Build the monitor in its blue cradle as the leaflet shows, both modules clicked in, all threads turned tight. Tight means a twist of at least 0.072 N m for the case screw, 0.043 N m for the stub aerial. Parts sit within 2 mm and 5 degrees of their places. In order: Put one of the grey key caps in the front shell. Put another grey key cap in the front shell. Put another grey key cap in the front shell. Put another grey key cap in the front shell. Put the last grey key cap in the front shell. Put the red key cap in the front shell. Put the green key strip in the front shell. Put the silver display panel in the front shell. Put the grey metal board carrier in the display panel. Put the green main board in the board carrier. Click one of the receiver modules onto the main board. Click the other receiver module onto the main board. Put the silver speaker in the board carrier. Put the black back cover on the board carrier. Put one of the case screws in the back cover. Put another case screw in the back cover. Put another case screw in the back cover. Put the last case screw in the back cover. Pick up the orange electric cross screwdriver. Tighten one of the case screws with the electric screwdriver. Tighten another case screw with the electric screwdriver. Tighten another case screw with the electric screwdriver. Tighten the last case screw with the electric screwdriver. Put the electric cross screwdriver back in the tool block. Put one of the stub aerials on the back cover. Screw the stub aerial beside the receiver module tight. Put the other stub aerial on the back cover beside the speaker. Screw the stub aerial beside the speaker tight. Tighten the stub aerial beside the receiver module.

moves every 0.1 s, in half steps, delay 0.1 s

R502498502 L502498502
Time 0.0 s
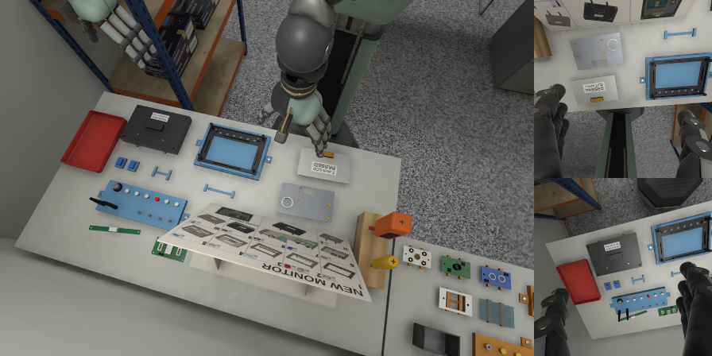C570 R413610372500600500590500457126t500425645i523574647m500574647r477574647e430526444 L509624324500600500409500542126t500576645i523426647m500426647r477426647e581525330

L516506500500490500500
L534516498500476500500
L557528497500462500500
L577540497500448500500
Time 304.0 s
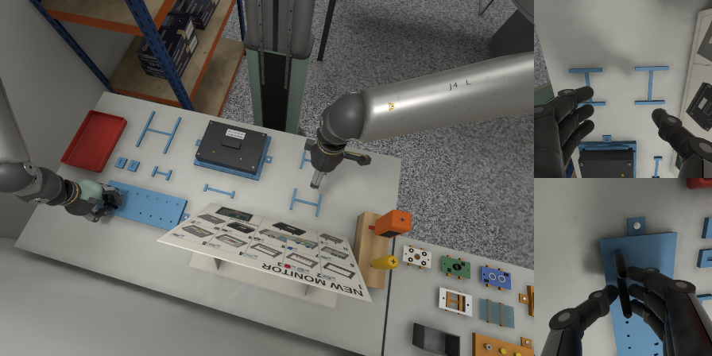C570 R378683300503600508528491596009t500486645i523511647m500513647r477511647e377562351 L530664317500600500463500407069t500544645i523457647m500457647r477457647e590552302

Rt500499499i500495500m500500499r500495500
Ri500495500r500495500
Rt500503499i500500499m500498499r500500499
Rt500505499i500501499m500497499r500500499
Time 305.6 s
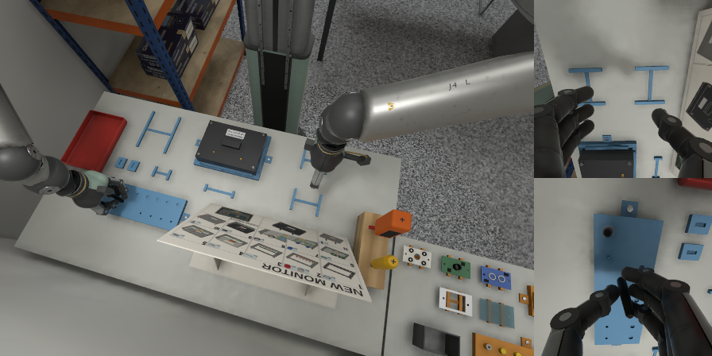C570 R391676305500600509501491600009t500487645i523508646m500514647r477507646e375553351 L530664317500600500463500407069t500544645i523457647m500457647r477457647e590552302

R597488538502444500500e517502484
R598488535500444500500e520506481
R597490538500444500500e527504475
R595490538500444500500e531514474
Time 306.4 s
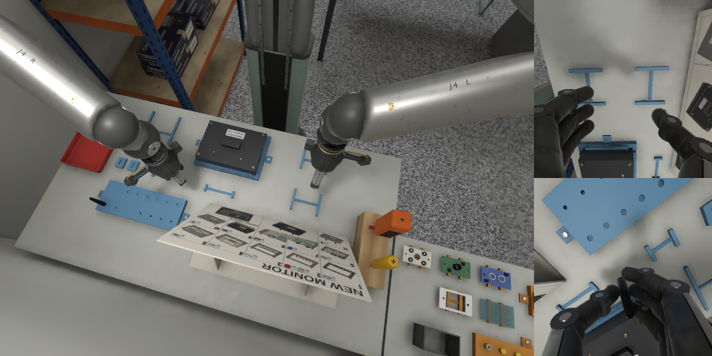C570 R434672321493600507424490565009t500487645i523508646m500514647r477507646e389554339 L530664317500600500463500407069t500544645i523457647m500457647r477457647e590552302

R597490538500442500500
R595488538500444500500
R595488538500444500500
R595490538502444500500
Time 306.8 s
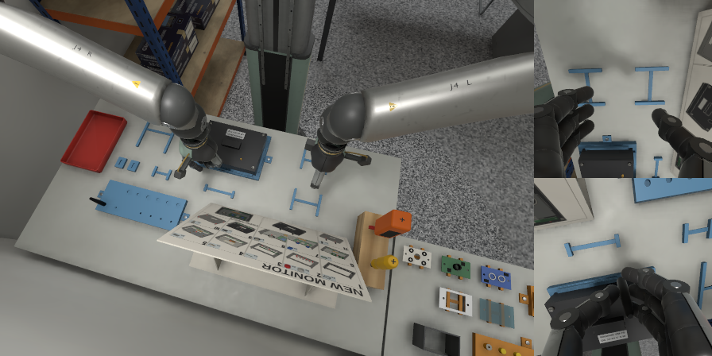C570 R458669329490600503403490520009t500487645i523508646m500514647r477507646e406555330 L530664317500600500463500407069t500544645i523457647m500457647r477457647e590552302

R590492535502446500500
R572502529500458498500
R548510522500472498500
R522508514500486500500
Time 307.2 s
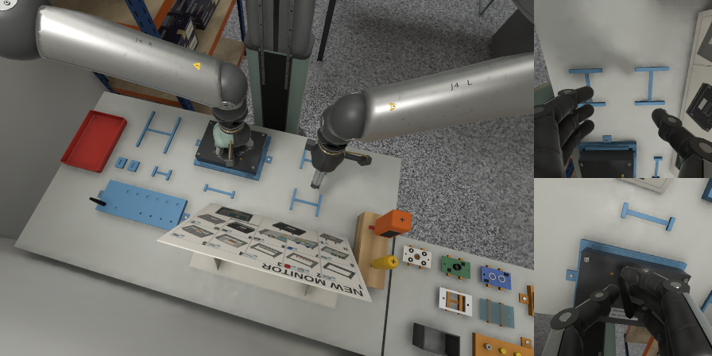C570 R473669334490600500401490490009t500487645i523508646m500514647r477507646e421557326 L531664317500600500463500407069t500544645i523457647m500457647r477457647e590552302

hold
hold
R498498502500500498500
hold
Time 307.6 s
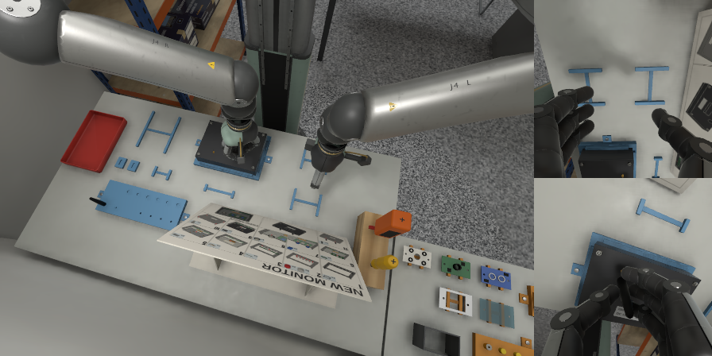C570 R475670335490600500401491486009t500487645i523508646m500514647r477507646e422557326 L530664317500600500463500407069t500544645i523457647m500457647r477457647e590552302

R500500500
R497506497499500506500
R496512493500500510500
R497516497499500506500
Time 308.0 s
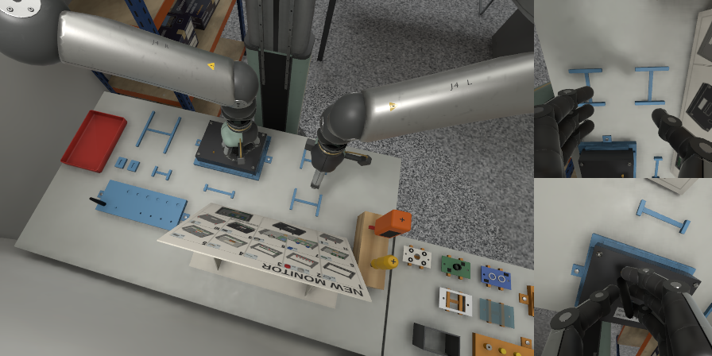C570 R475671334488599500402488486009t500487645i523508646m500514647r477507646e425558326 L530664317500600500463500407069t500544645i523457647m500457647r477457647e590552302

R498516500
R498512502
R498508502
R498506502
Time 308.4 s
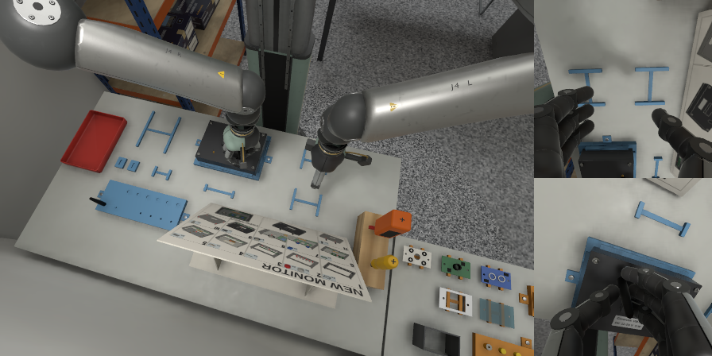C570 R475675334486599500402486486009t500487645i523508646m500514647r477507646e426560326 L530664317500600500463500407069t500544645i523457647m500457647r477457647e590552302

R498504502
R498502502
hold
hold
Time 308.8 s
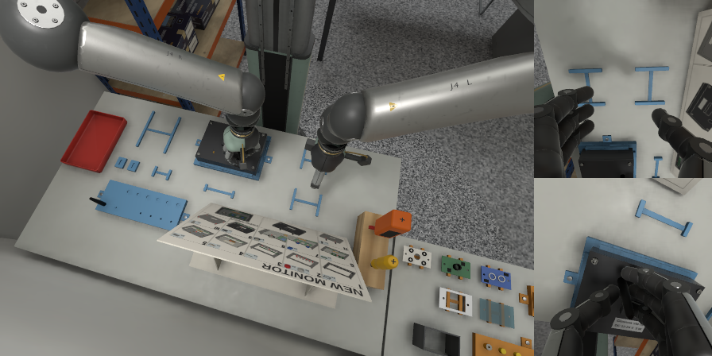C570 R475675334486599500402486486009t500487644i523508646m500514647r477507646e426561326 L531664317500600500463500407069t500544645i523457647m500457647r477457647e590552302

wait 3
R498500500
hold
hold
R495500503501500485500
R490500502500508471500i500499500m500495498
R490500502499546478500t500503499
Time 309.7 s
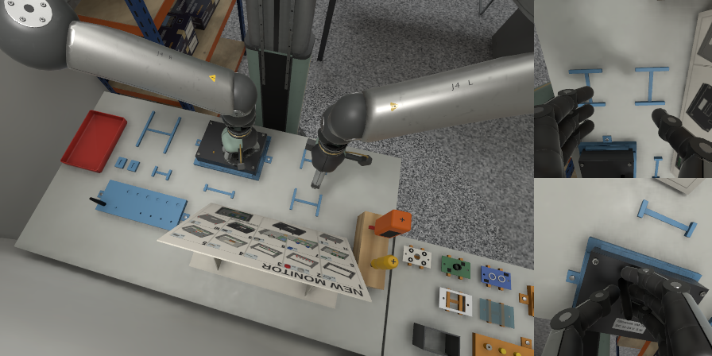C570 R474676334496600500401496488008t500487644i523507646m500513646r477507646e417561328 L531664317500600500463500407069t500544645i523457647m500457647r477457647e590552302

R495500503498588492500t500505499r500499500
R498500502500608498500t500507498i500498500
R500500502500608500500t500508497i500498499m500496499r500498499e483528514
R500500502500610500500t500508497i500498499m500494498
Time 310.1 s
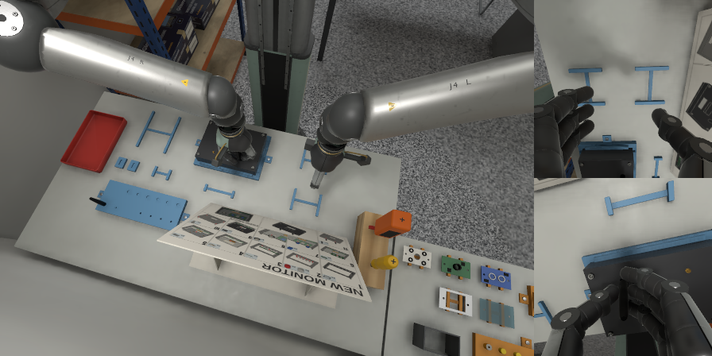C570 R474676334500600500425500566008t500488645i523505645m500514646r477505645e410567332 L531664317500600500463500407069t500544645i523457647m500457647r477457647e590552302

R498500502500610500500t500508497i500498499r500498499
R498498502502610500500m500492497
R500498502502610500500
R500500502500608500500m500491497r500499500
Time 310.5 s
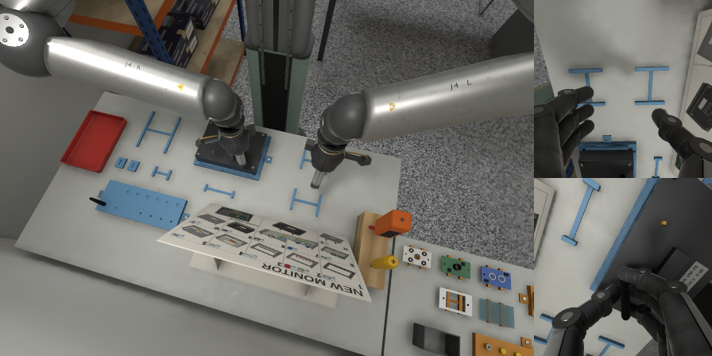C570 R473676334500600500489500599007t500489644i523504645m500514646r477504645e407574336 L530664317500600500463500407069t500544645i523457647m500457647r477457647e590552302

R501500504500610500500e497512507
R500498502500608500500e502498500
R500498502500608500500e503496497
R500500502500610500500e502500500
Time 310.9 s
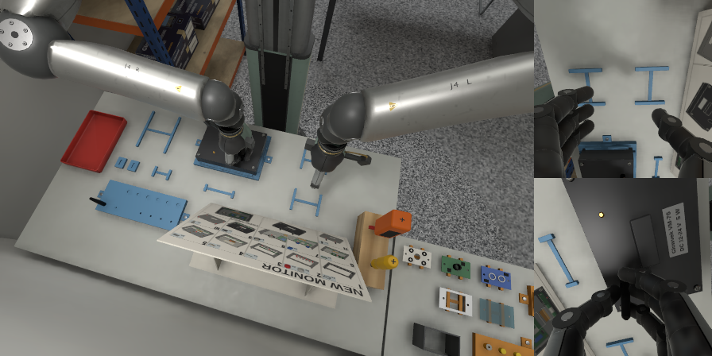C570 R473676334500600500566500575007t500489644i523504645m500514646r477503645e406576337 L530664317500600500463500407069t500544645i523457647m500457647r477457647e590552302

R500498500500608500500e503498497
R502498500500610500500e502500500
R502498500500610500500e498506502
R502498498500612500500e500500500
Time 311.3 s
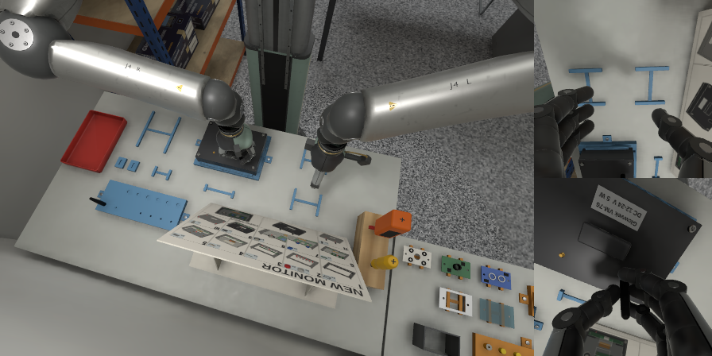C570 R474676334500600500600500491007t500489645i523504645m500514646r477503645e406576337 L530664317500600500463500407069t500544645i523457647m500457647r477457647e590552302

R500498498500610500500e500498500
R500498498500610500500e502494498
R500500498500608500500e500498498
R500498498500610500500e500496498
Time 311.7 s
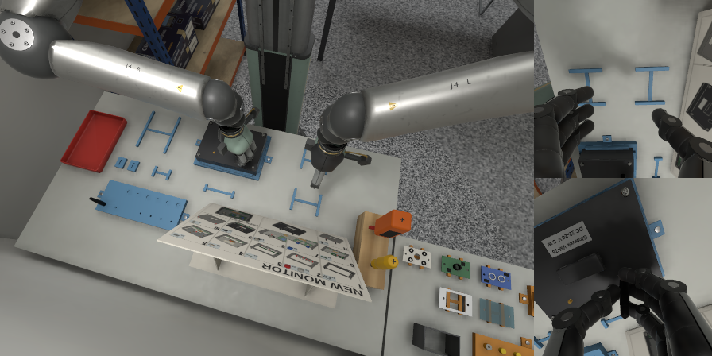C570 R474676334500600500569500428007t500488645i523504645m500513646r477503645e407576337 L531664317500600500463500407069t500544645i523457647m500457647r477457647e590552302

R500498498500604500500
R497500497500564500500
Rt500509496i500499500m500493498
R498498498498504500500
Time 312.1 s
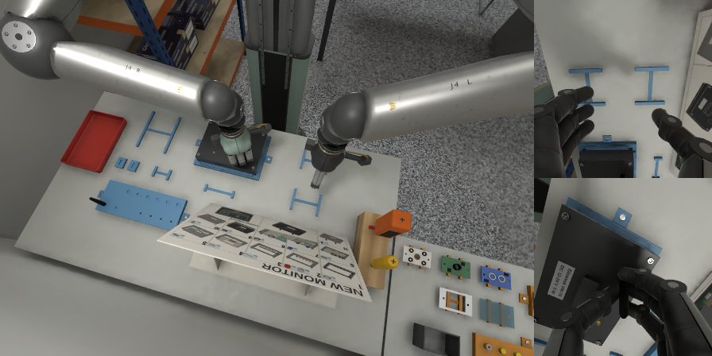C570 R474676334500600501526501403007t500488645i523504645m500513646r477503645e406577338 L531664317500600500463500407069t500544645i523457647m500457647r477457647e590552302

hold
hold
R497500497500498500500t500507497m500495498
R497500497500496500500t500502499m500498499
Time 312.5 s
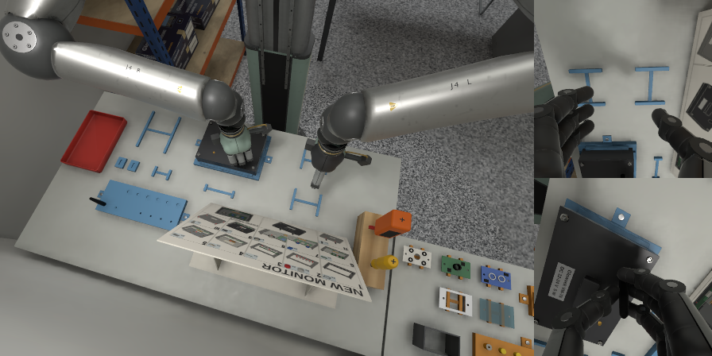C570 R474676334500600501526501403008t500487645i523503645m500513646r477503645e406578338 L531664317500600500463500407069t500544645i523457647m500457647r477457647e590552302

R498498498498494500500t500499500i500501500m500501500e501490494
R498498498498486500500r500501500
R498500498500450500500i500502500m500501500r500502500
R496500501500412500500t500500499i500502500m500502500
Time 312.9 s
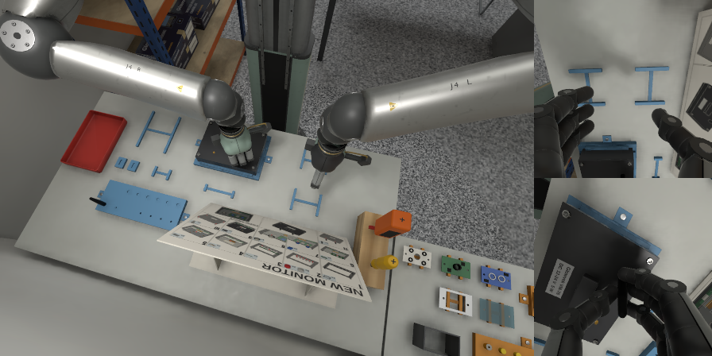C570 R474676334500600500542500409011t500485645i523504645m500514647r477504645e407576336 L530664317500600500463500407069t500544645i523457647m500457647r477457647e590552302

R496500501498396500500t500498499i500504500m500504500r500504500e509470484
R498498500498392500500t500496500i500508501m500504500r500508501
R500498502500390500500t500496500i500509501m500502500r500509501
R499498504500392500500t500498500i500507501r500507501e513464483
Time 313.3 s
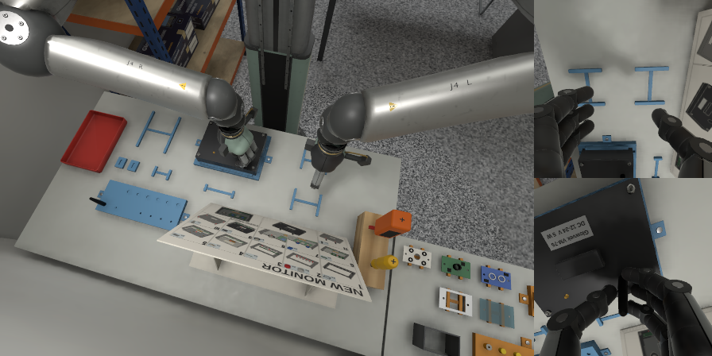C570 R474676334500600500595500467017t500482645i523511645m500517647r477511646e409570333 L530664317500600500463500407069t500544645i523457647m500457647r477457647e590552302

R499498504500394498500i500504501m500499500r500505501
R498498502500392500500i500502501
R498500502500394500500e521468485
R498500502500396498500i500501500m500499500
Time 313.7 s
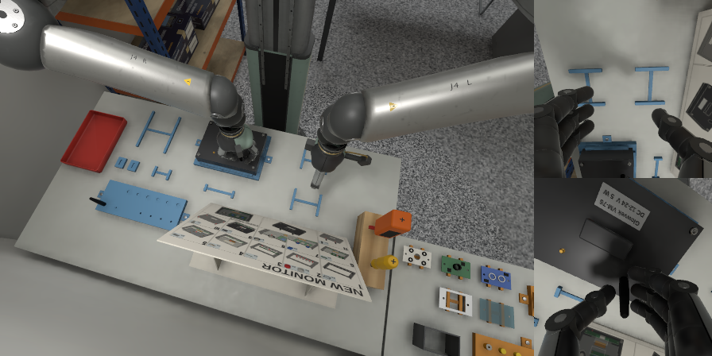C570 R474676334500600500589500546017t500482645i523515646m500517646r477516646e413562329 L530664317500600500463500407069t500544645i523457647m500457647r477457647e590552302

R498498502500394498500i500501500
R498498502498392500500
R499498504498392500500e511484493
R499498504500394500500e500500500
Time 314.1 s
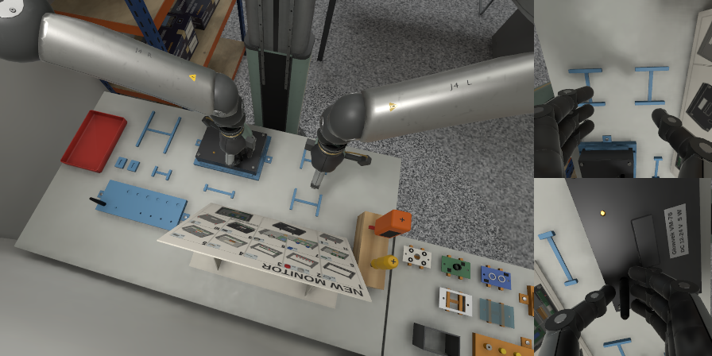C570 R474676334500600500528500596016t500482645i523516646m500516646r477516646e417557327 L531664317500600500463500407069t500544645i523457647m500457647r477457647e590552302

R498500502500394500500e500500500
R498500502500394498500e496500501
R498498502500394498500e502496500
R498498502498394500500e500500500
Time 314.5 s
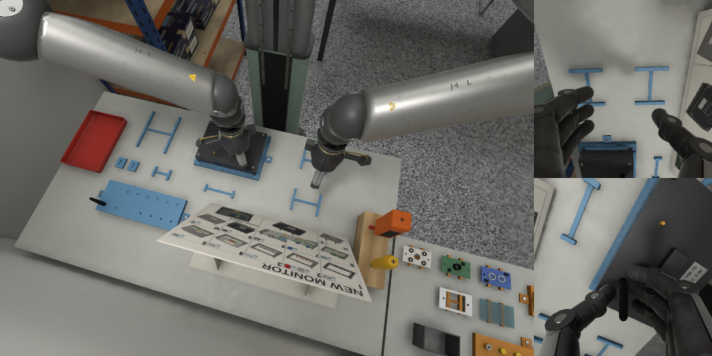C570 R474676334500600500449500586016t500482645i523516646m500516646r477516646e417556327 L530664317500600500463500407069t500544645i523457647m500457647r477457647e590552302

R500498502498394500500e502500500
R498500502500394500500e498502500
R498498502500392498500e494500501
R498498502500394498500e498498500
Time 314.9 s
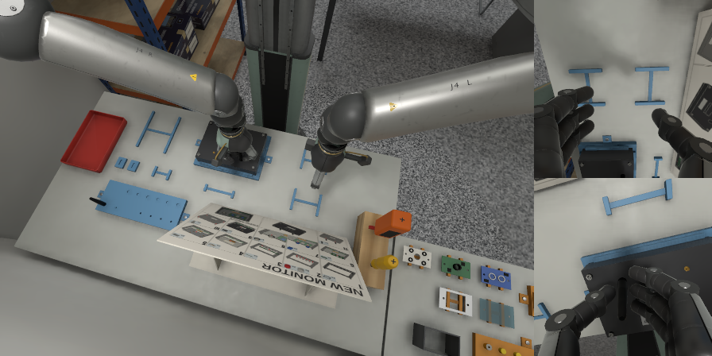C570 R474676334500600500403500523016t500482645i523516646m500516646r477516646e417557327 L531664317500600500463500407069t500544645i523457647m500457647r477457647e590552302

R498498502498394500500e498502500
R498500502498392500500
R498500502500396498500e500498500
R500498502500400498500e498498500
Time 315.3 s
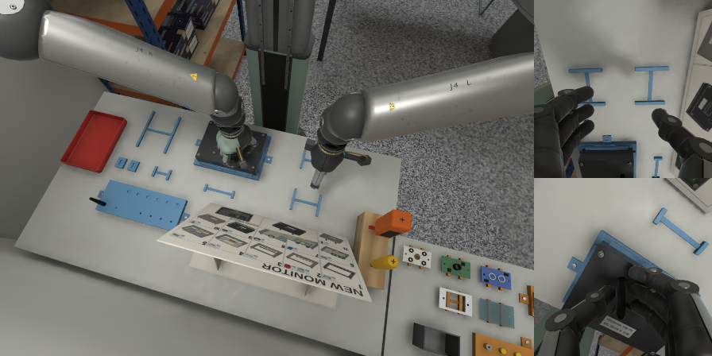C570 R474676334500600500416500446016t500482645i523516646m500516646r477516646e417556327 L531664317500600500463500407069t500544645i523457647m500457647r477457647e590552302

R498498502500438500500
R498498502500478500500
hold
hold
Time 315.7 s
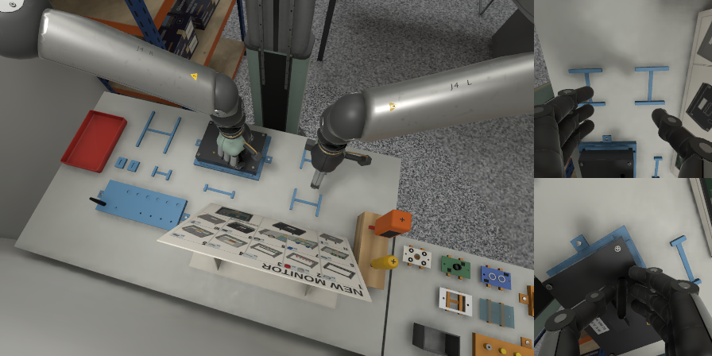C570 R474676334500600500435500424016t500482645i523516646m500516646r477516646e418555327 L531664317500600500463500407069t500544645i523457647m500457647r477457647e590552302

Rt500501500i500499500m500499500r500499500
Rt500505500i500495500m500495500r500495500
R498500502
Rt500505500i500495500m500495500r500495500
Rt500499500i500495500m500498500r500495500
Rt500499500i500495500m500500499r500495500
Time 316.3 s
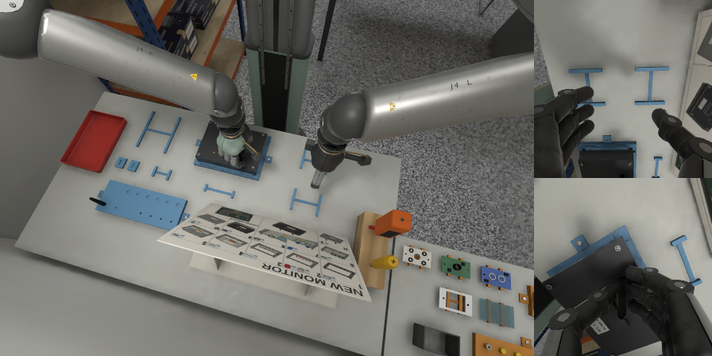C570 R474676334500600500434501425009t500485645i523511647m500512647r477511647e418555327 L531664317500600500463500407069t500544645i523457647m500457647r477457647e590552302

Ri500495500r500495500
Rt500502500i500500499m500499500r500500499
Rt500506498i500499499m500497499r500499499
Rt500509497i500498499m500495499r500498499
R498498502498496500500t500510496i500497499m500494498r500497499
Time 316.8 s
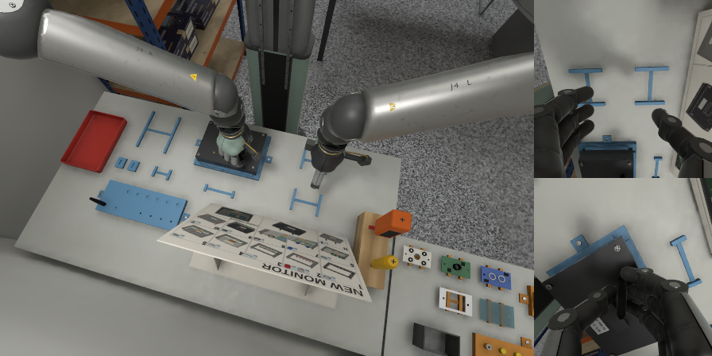C570 R474676334500600501434501425009t500485645i523507646m500512646r477507646e418555327 L531664317500600500463500407069t500544645i523457647m500457647r477457647e590552302

R498498502498470500500
R498498500500448500500i500498499m500493498r500498499
R498498500500458500500
R496498501500476500500
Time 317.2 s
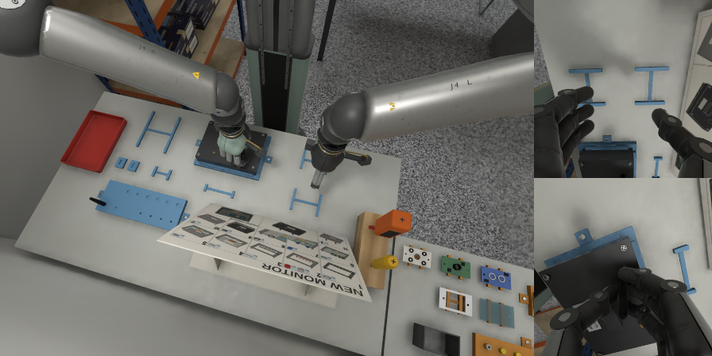C570 R474676334500600500457500410008t500487645i523504645m500512647r477504645e420553326 L531664317500600500463500407069t500544645i523457647m500457647r477457647e590552302

R496498501500494500500
R498500500500512500500
R498498500500550500500
R498498500500586500500
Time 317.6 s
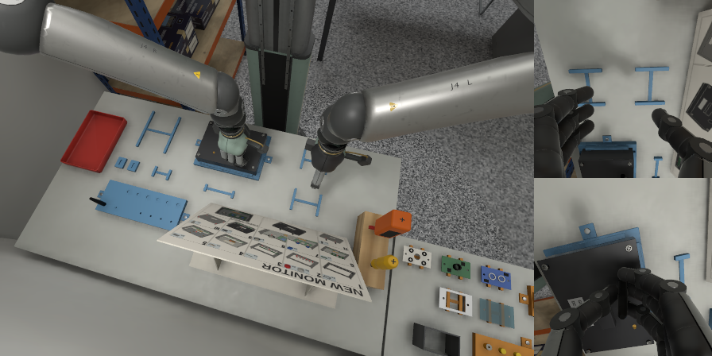C570 R474676334500600500452500412008t500487645i523504645m500512647r477503645e419554326 L531664317500600500463500407069t500544645i523457647m500457647r477457647e590552302

R498500500500602500500
R498498500500608500500m500493497
R498498500500608500500
R498500500500606500500
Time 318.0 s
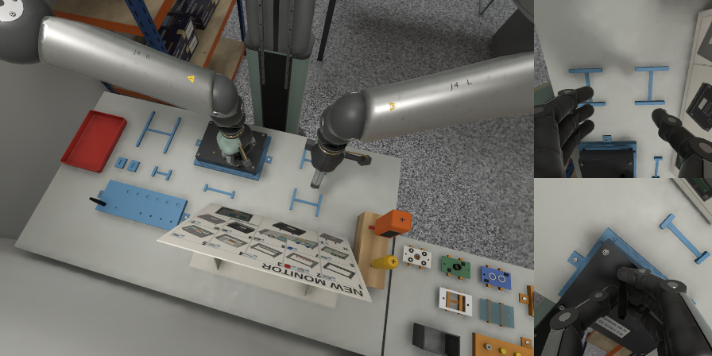C570 R474676334500600500404500471008t500487645i523504645m500512647r477503645e413562329 L530664317500600500463500407069t500544645i523457647m500457647r477457647e590552302

R498498500500606502500
R498498500500606502500
R498498500500608500500
R498498500500606500500
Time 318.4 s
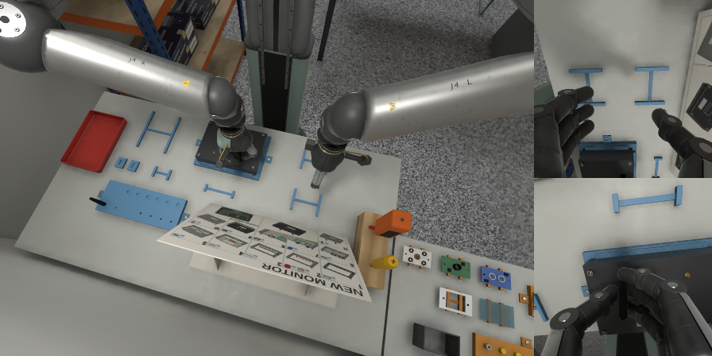C570 R474676334500600500419500558008t500487645i523504645m500512647r477503645e409569333 L531664317500600500463500407069t500544645i523457647m500457647r477457647e590552302

R496498501500606500500
R498498500500608500500e491522512
R498498500500606500500
R498498500500604502500m500490497e497512507
